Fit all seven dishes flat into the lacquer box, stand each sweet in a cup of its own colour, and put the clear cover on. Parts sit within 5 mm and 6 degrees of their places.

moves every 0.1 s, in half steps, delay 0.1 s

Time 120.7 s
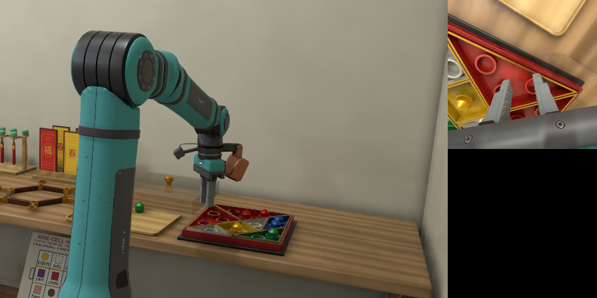C510 R493602598501600500457501590031

R359506540
R359506540
R360506538
R366506536
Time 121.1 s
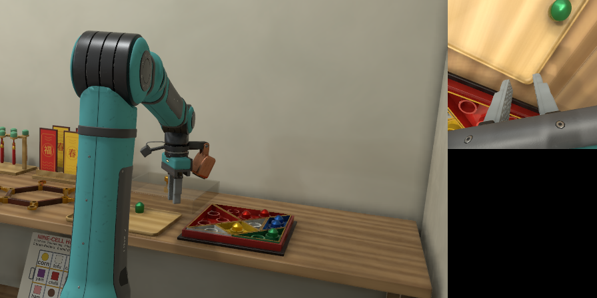C510 R470603605501600500457501590031

R378506533
R406504526
R434502517
R464500510
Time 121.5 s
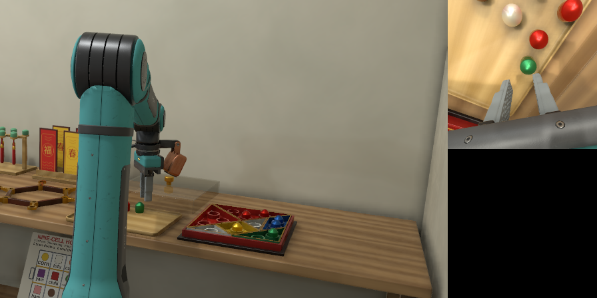C510 R450604610501600500457501590031

hold
hold
hold
hold
hold
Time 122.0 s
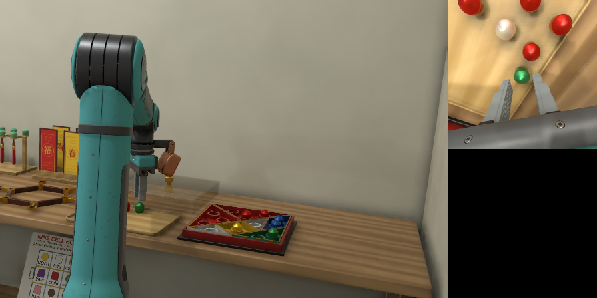C510 R447604611500600500457500590031

hold
R502496496
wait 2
R502502496
R502508496
R502518496
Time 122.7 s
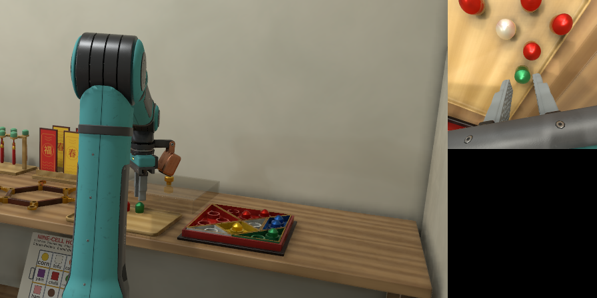C510 R447604611500600500457500590031

R501524498
R501524498
R501518498502500501497
hold
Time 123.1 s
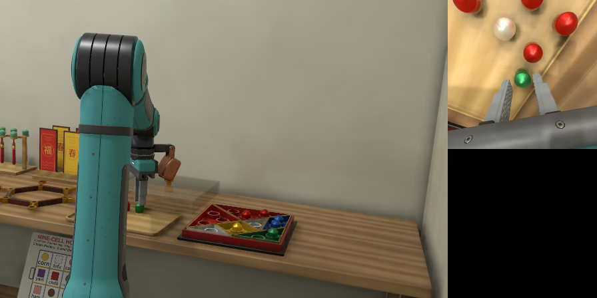C510 R447608611500600500457500590031

R501502498502500501497
hold
R501498498500500500497
hold
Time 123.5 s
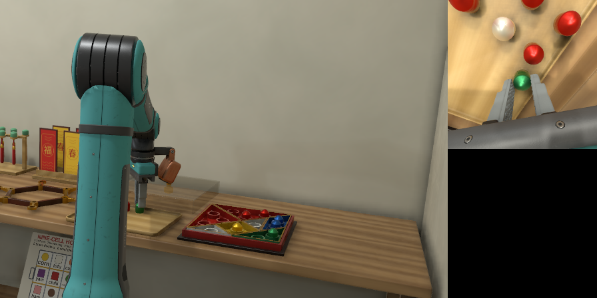C510 R448610611500600500457500590025

R499496497
R499488497
R499476497
R504458495
R511444492
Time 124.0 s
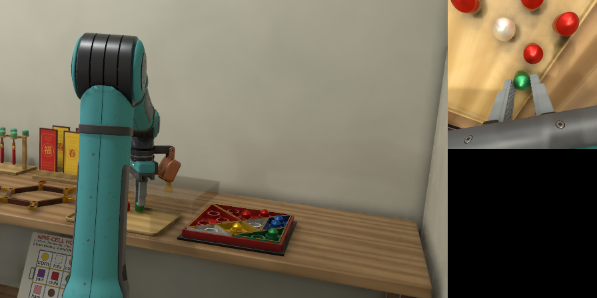C510 R447608611500600500457500590024

R533436478
R557438463
R589452443
R614470428
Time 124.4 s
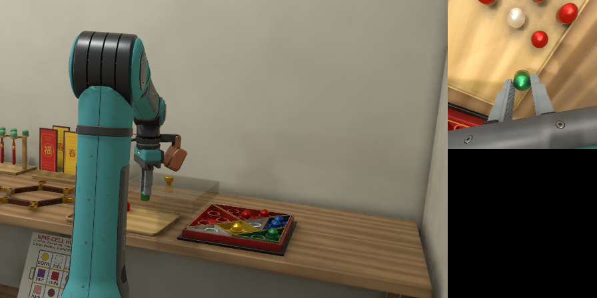C510 R453598608500600500457500590024

R630486418
R636494414
R638496415
R639498413
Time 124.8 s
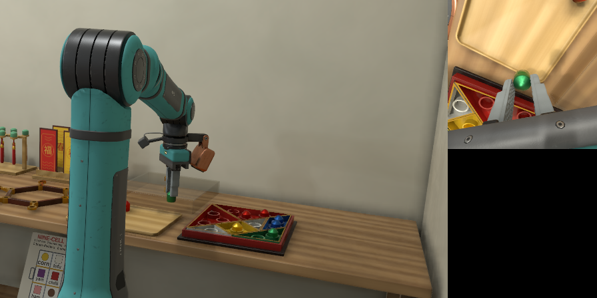C510 R474596595499600500457499590024

R639498413
R639500413
R638498415
R638500415
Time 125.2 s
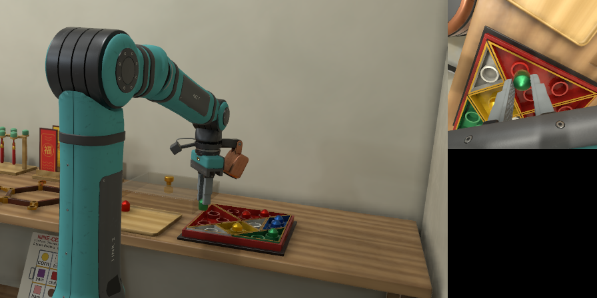C510 R497596581499600501457499590024

R638500415
R635502416
R619514426
R597528440
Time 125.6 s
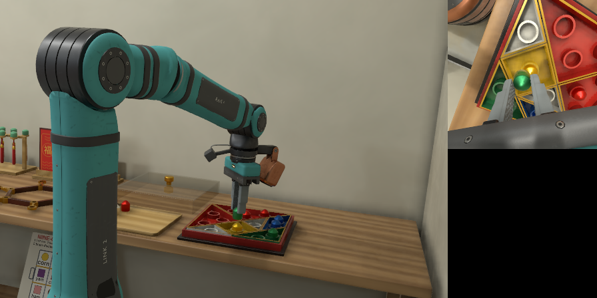C510 R519596567499600501457499590024

R564540459
R535540477
R514528489
hold
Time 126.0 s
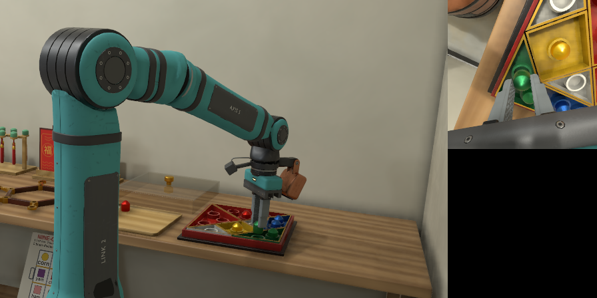C510 R530602561499600501457499590024

hold
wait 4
R497500501
hold
hold
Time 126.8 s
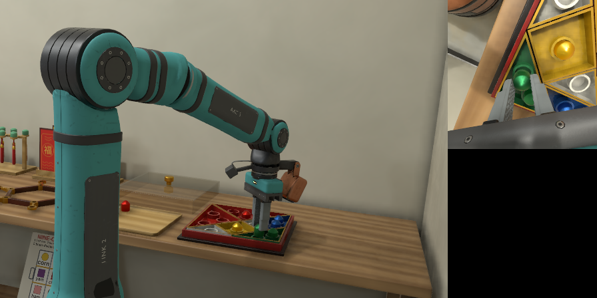C510 R530603560500600500457500590024

R498498499
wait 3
R498502499
R498506499
R498510499
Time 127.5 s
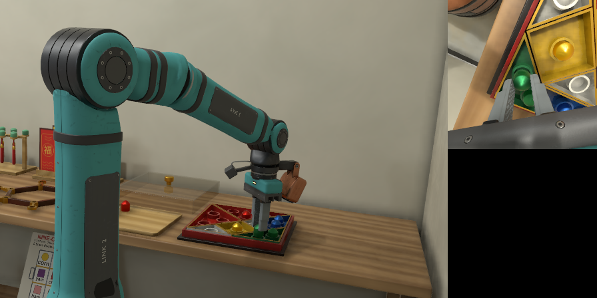C510 R530604561500600500457500590024

R499510497
R499510497
R499510497
R498510499
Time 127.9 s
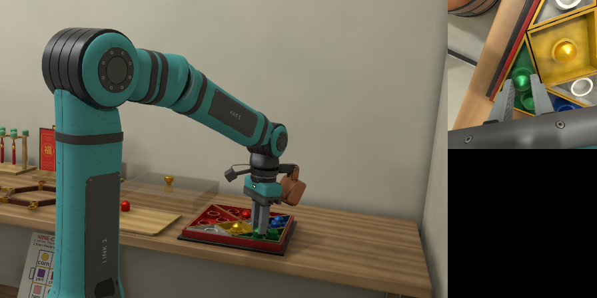C510 R530606561500600500457500590024

R498510499
R498508499
hold
hold
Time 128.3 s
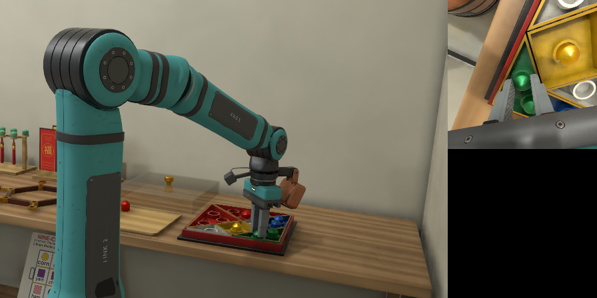C510 R530608561500600500457500590024

R498498499
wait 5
R501498498500500500507
hold
hold
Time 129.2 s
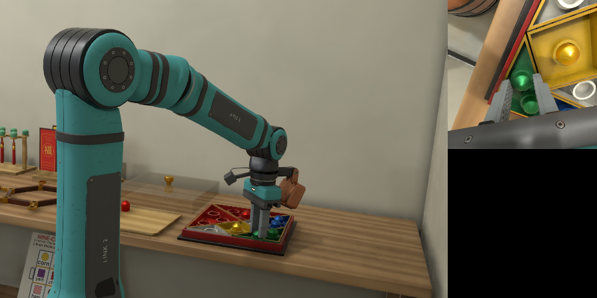C510 R530608561500600500457500590031

hold
R498490499
R498476499
R493462501
R480458506
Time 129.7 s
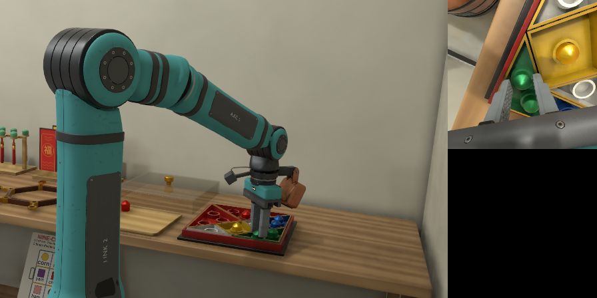C510 R530607561500600500457500590031

R457464517
R424478530
R395488543
R371496552
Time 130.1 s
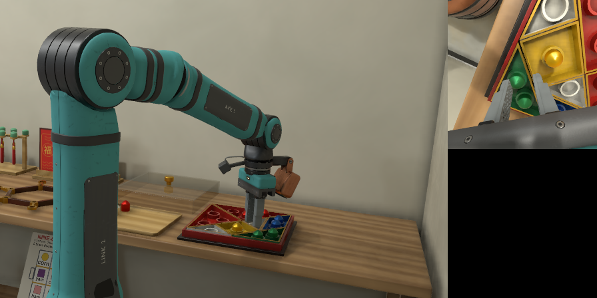C510 R526601562500600500457500590031

R361498556
R355500558
R355498559
R355498559
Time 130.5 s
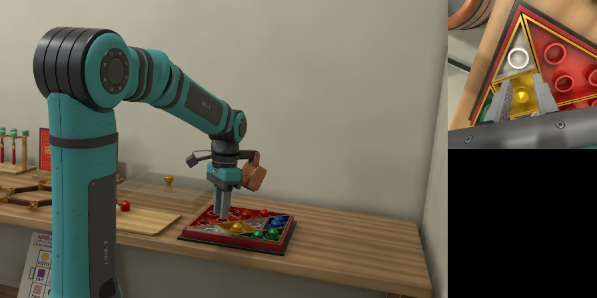C510 R503601572500600500457500590031

R354498561
R354500559
R355502559
R355504559
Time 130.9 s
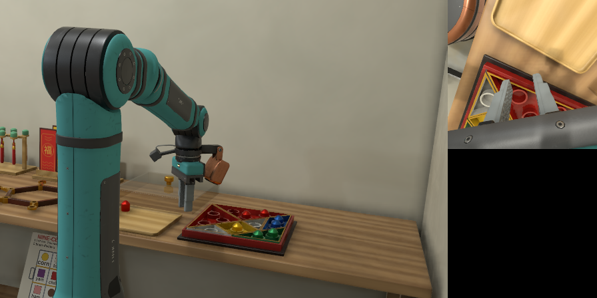C510 R479601582501600500457500590031

R355506559
R354510561
R357512558
R363512555
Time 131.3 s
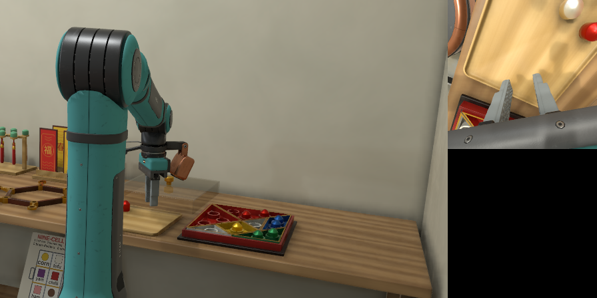C510 R455602592501600500457500590031

R383512546
R412508536
R445504523
R473502509
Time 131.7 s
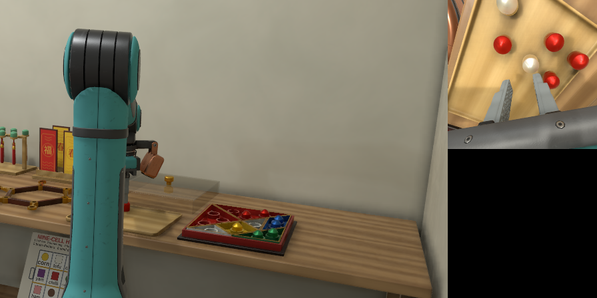C510 R435604600501600500457500590031

hold
hold
R498496499
hold
